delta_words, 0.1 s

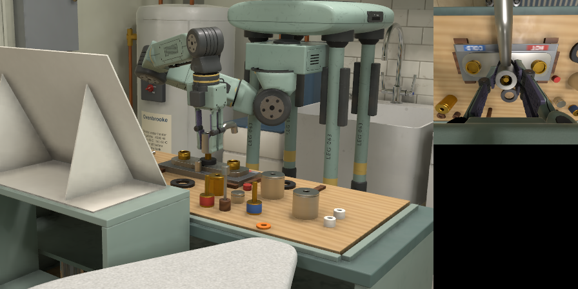R -16 320 1443, 4 100 6, 80 0 -60, 32. Camera 412, 0 22 98, 100 -2 0

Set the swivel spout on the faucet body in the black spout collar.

R down 5 tipaway 0 close 9
